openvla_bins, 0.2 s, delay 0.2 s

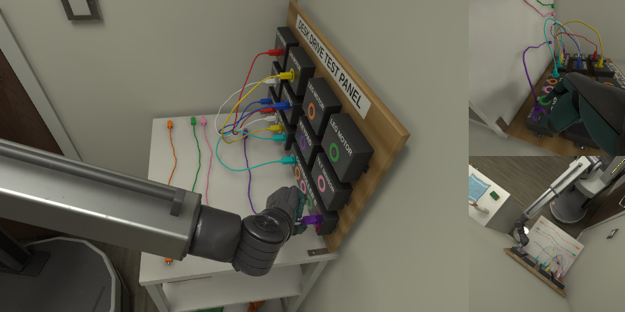R 146 137 621, 71 37 59, -18 -72 67, 6, tips 17 29 121, 15 68 123, 7 33 75, -8 29 69, -17 30 61. Base. Camera 644, 2 -69 -72

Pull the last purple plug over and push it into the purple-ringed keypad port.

119 122 125 140 129 154 17 128 128 128 128 128 128 128 129 129 127 129 130 128 128 128 128 128 128
